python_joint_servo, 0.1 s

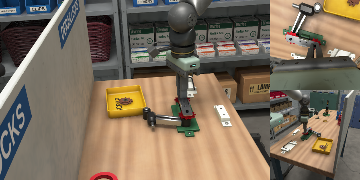R joints 50 47 61 110 -51 55 -166, 520 -46 64, 0 0 -100, 36 -93 0, 7. Torso joints 495. Camera 662 826 529, 0 -89 -46, -100 4 -6
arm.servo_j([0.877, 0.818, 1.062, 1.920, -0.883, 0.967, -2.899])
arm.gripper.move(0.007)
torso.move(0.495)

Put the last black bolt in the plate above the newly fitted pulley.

arm.servo_j([0.865, 0.803, 1.042, 1.921, -0.865, 0.952, -2.815])
arm.gripper.move(0.000)
